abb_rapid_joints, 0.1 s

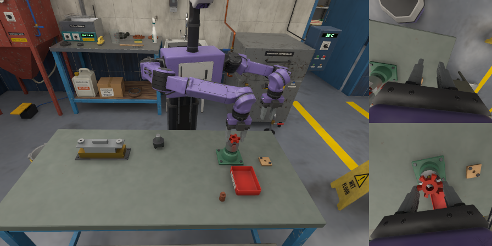R joints 103 1 77 67 -42 -101 109, 531 62 135, 0 0 -100, 25 97 0, 57. L joints 59 70 132 121 38 134 162, 425 300 147, 0 0 -100, 25 97 0, 34. Torso joints 754. Base. Camera 1123 -362 722, -77 24 -59, 27 96 3
T_ROB_R: MoveAbsJ [103.0,1.4,77.5,66.7,-41.8,-101.2,108.7], vmax, fine, tool0;
T_ROB_R: g_MoveTo 57.2;
T_ROB_L: MoveAbsJ [58.8,70.5,132.1,120.9,37.7,134.1,162.0], vmax, fine, tool0;
T_ROB_L: g_MoveTo 34.5;
Set_torso [754.2];
Set_base [0.0,0.0,0.0];

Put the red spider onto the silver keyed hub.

T_ROB_R: MoveAbsJ [102.8,1.5,77.4,66.8,-42.1,-100.9,108.6], vmax, fine, tool0;
T_ROB_R: g_MoveTo 53.0;
